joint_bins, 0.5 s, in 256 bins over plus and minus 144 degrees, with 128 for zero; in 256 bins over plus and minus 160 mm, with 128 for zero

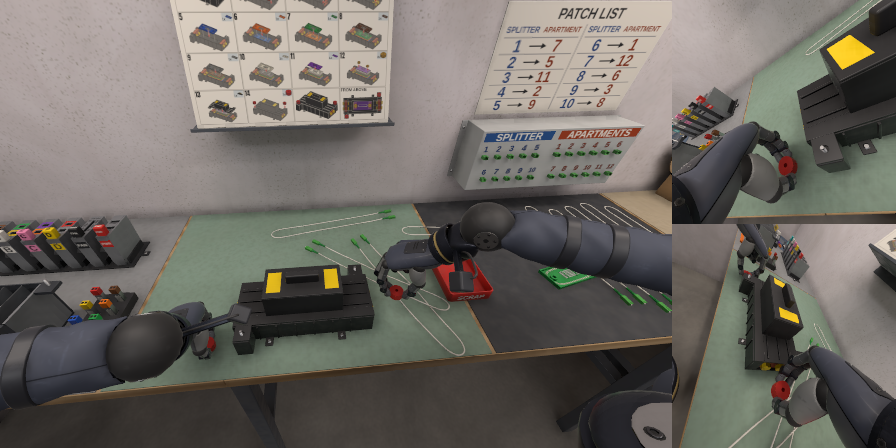R joints 61 86 -67 130 84 -50 0, 411 -268 69, 1 0 -100, 72 70 0, 19, tips 14 30 124, 24 63 125, 6 65 125, -10 43 55, -22 42 51. L joints 89 40 -105 129 41 -82 100, 458 108 24, 0 0 -100, -100 -4 0, 21, tips 15 -30 124, 24 -65 125, 6 -66 125, -10 -42 56, -22 -42 51. Torso joints 647. Base. Head -20 39. Camera 129 -31 520, 73 -27 -62, -35 -94 0

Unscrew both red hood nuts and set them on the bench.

123 128 125 128 120 134 131 57 126 113 132 129 136 130 128 136 131 128 128 128 128 128 128 128 128 128 128 127 128 128 96 128 137 129 128 122 128 128 122 129 128 129 132 128 128 130 128 128 128 128 128 128
